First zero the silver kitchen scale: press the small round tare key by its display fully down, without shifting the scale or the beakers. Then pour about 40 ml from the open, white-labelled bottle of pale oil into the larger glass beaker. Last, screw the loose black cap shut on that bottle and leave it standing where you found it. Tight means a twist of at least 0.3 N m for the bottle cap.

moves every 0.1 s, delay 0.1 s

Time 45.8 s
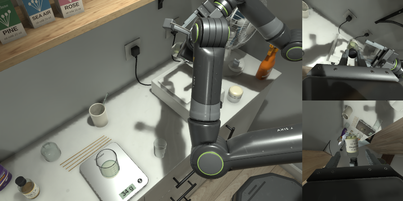C551 R529625415428548450569556454080e628638424 L522623402487571569543441569025e535640319

L475545511496476485500
L474549512492476484500
L475550512489478484500
L475551512485480485500
L476550511481483486500
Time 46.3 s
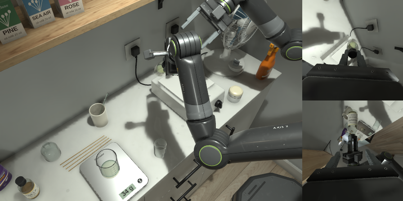C551 R530624417428548450569556454080e628639425 L507651410483585551488447584025e543653337

L478546509480487488500
L481541507480491490500
L485535505481494492500
L489530504485496494500
L491527504488498496500
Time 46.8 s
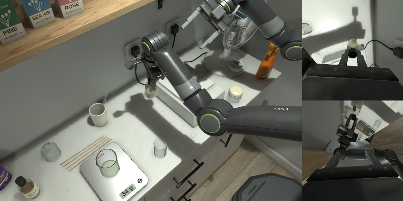C551 R530624417428548450569556454080e628639425 L495676414496599513463486592025e547644358

L493526502490499498500
L497524501493500499500
L500519500497500499500
L502511499
L503504498
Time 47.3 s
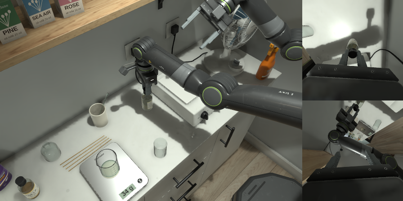C551 R530624417428548450569556454080e628639425 L492690416501600500461500592025e548633368

hold
hold
hold
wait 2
L505498497
L505500497
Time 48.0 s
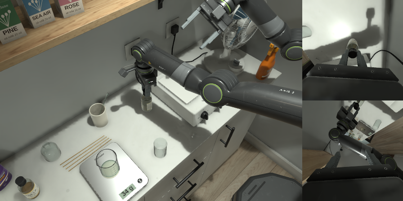C551 R530624417428548450569556454080e628639425 L491691416500600500461500592025e548632368

L505502497
L505502497
L505502497
L505502497
L505498497
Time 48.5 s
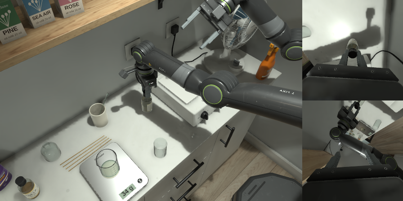C551 R531624416428548450569556455080e628639425 L491692416500600500461500592025e548633368

hold
hold
hold
L504498498
hold
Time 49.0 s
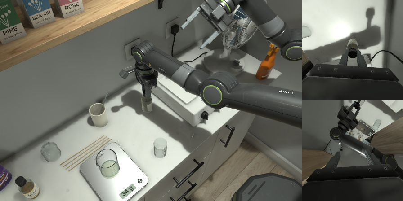C551 R530624417428548450569556455080e628639425 L492692416500600500461500592025e548633368

L505498498500500501531
hold
hold
hold
hold
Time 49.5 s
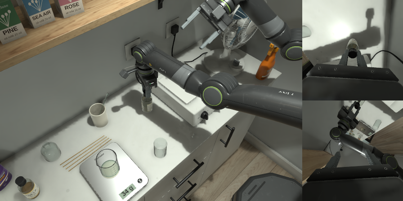C551 R530624417428548450569556454080e628639425 L492692416500600500461500592031e549635367

hold
hold
hold
L504497497
L504492497
L504487497
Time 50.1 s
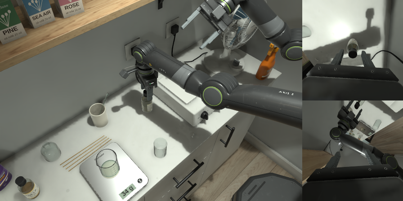C551 R530624417428548450569556454080e628639425 L492692416500600500461500592056e548635367

L502480495
L500474491
L496469485
L493469480
L491472479
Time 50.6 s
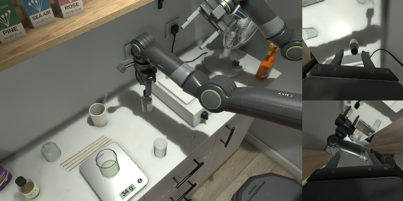C551 R530624417428548450569556454080e628639425 L490681412499600500461500592056e546635364

L492478481
L495485486
L498491491
hold
L503498498
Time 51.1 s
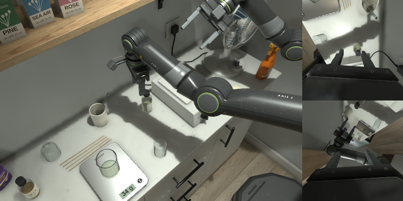C551 R530624416428548450569556455080e628639425 L485671404500600500461500592056e542631359

hold
hold
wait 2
L504499498
hold
hold
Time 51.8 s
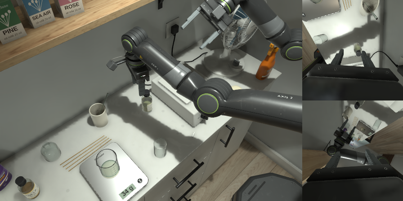C551 R530624417428548450569556454080e628639425 L485671404500600500461500592056e542632358

hold
hold
hold
hold
hold
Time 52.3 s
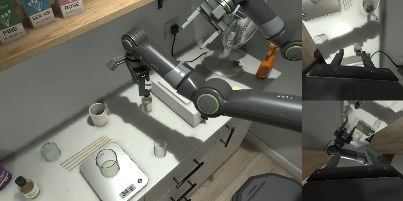C551 R530624417428548450569556455080e628639425 L485671404500600500461500592056e542632358

hold
hold
hold
hold
hold
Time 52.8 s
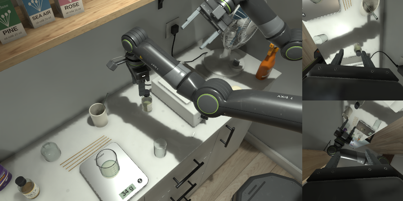C551 R530624416428548450569556455080e628639425 L485671404500600500461500592056e542632358

done
